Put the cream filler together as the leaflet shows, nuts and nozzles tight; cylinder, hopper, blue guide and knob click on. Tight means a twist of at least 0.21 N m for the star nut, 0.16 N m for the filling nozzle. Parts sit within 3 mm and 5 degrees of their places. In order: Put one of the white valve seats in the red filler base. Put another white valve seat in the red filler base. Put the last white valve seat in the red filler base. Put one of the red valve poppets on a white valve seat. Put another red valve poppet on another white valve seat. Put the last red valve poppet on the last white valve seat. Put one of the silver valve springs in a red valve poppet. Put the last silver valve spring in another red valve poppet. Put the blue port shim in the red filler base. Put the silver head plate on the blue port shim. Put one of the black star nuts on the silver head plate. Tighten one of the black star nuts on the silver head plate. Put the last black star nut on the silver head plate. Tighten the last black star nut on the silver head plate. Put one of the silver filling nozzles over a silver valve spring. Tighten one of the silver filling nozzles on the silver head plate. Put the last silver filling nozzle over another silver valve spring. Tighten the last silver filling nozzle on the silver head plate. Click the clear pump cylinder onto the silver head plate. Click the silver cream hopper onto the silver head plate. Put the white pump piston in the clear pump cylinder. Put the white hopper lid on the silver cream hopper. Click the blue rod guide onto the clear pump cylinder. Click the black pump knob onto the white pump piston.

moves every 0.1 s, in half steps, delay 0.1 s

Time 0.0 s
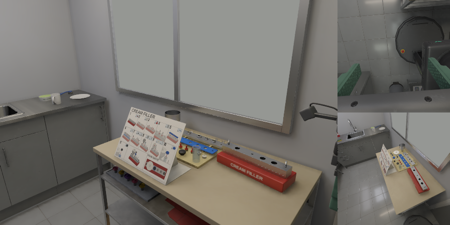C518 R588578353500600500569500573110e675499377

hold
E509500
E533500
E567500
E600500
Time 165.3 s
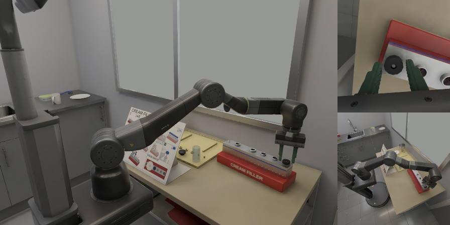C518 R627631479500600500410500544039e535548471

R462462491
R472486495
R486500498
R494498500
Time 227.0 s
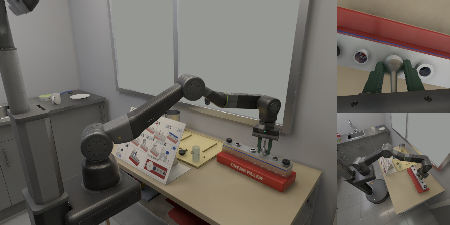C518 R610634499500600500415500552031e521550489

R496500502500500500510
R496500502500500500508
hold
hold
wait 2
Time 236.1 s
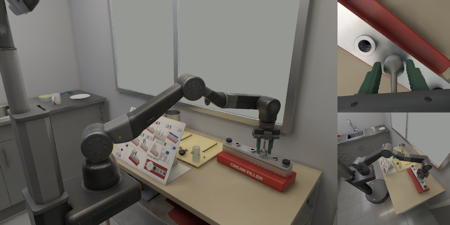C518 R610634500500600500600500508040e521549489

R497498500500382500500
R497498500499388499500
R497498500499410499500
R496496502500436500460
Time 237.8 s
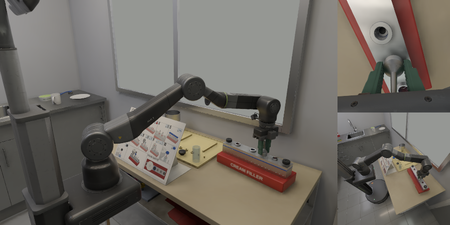C518 R610634500500600500597500522032e521549489

R496498502501618499500
R496498502501620499500
R496498502500620500500
R497498500500618500500
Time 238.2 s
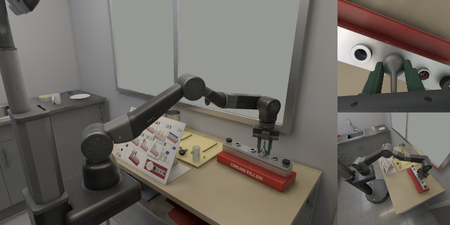C518 R610634500500600500579500439032e521549489

R496498502500618500500
R496498502500618500500
R496498502500618500500
R496498502500620500500
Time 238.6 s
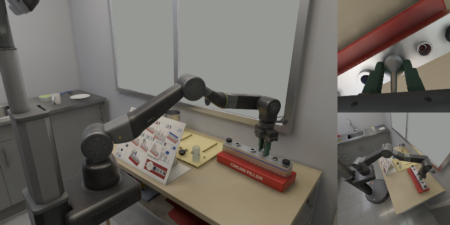C518 R610634500500600500504500400032e521550489

R496498502501620499500
R496498502501618499500
R496498502500618500500
R496498502500618500500
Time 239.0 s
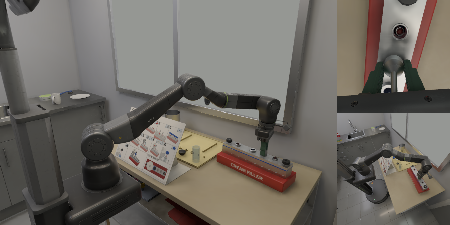C518 R610634499500600500426500433032e521550489

R496498502501618499500
R496498502501618499500
R496498502501614499500
R496498502501592499500
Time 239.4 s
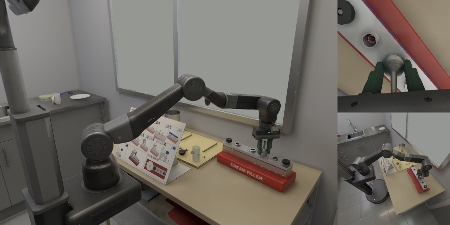C518 R610634499500600500401500514032e521550489

R496498502500564500500
R497498503500534500500
hold
hold
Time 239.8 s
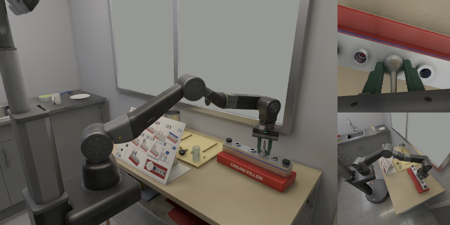C518 R610634499500600500414500552032e521550489

R497498503500500500510
R496498502501500499507
hold
hold
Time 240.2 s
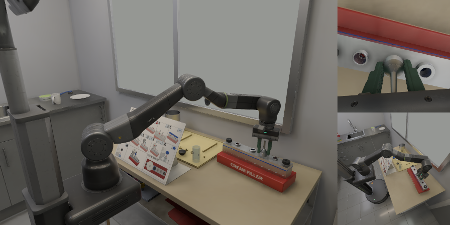C518 R610634500500600500415500552036e521549489

hold
hold
R499498499500494500500
R497498500500472500500
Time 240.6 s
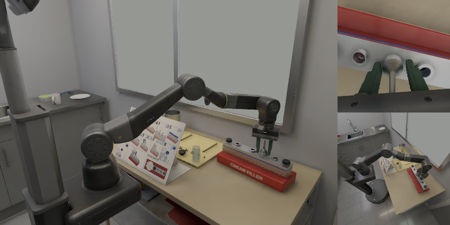C518 R610634500500600500414500551039e521549489

R497498500499446499500
R497496500499416499500
R497496500499394501500
R497498500499384501500
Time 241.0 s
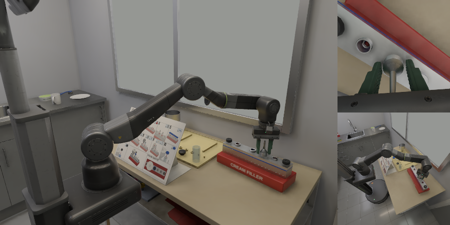C518 R610634500500600500400500496039e521549489

R497500500500382500500
R497496500500382500500
R497496500500382500500
R497498500500380500500
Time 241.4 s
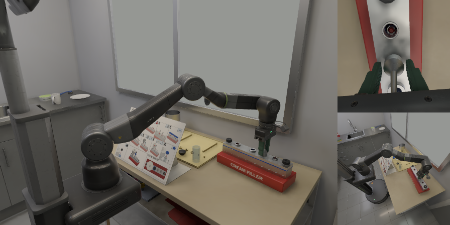C518 R610634500500600500439500421039e521549489

R497498500500380500500
R497498500500382500500
R497498500499382499500
R497498500499382499500
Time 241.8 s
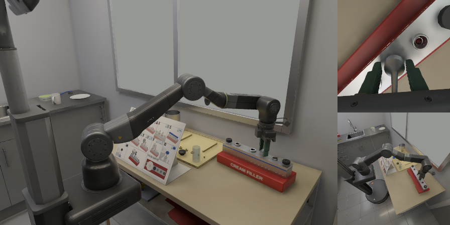C518 R610635500501600500522500403039e521549489

R497496500499382501500
R497498500499382501500
R496498499500382500500
R497496500500380500500
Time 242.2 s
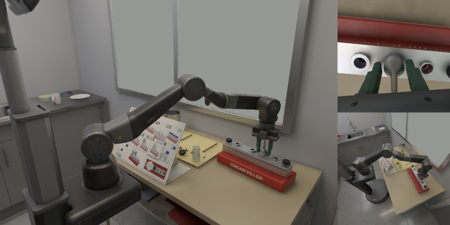C518 R610634500500600500589500455039e521549489

R497496500499380499500
R497500500499382499500
R497498500500382500500
R497498500500382500500
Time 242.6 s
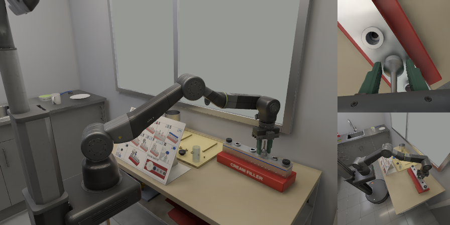C518 R610634500500600500592500540039e521549489

R497498500500388500500
R497496500500408500500
R497498500500434500461
R497498500500466500500
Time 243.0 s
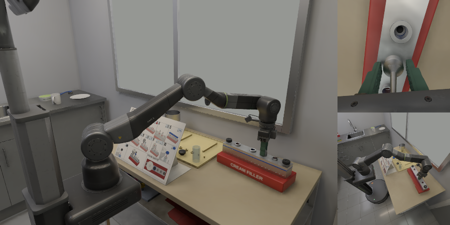C518 R610634500500600500546500589039e521550489

hold
hold
hold
hold
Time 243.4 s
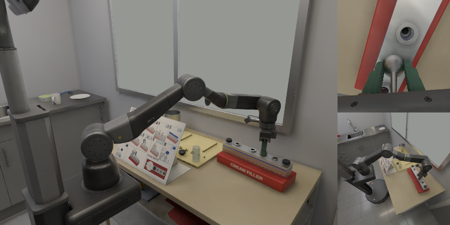C518 R610634500500600500542500591032e521550489

R497496500501504499500
R497498500501526499500
R497498500500554500500
R497498500500584500500
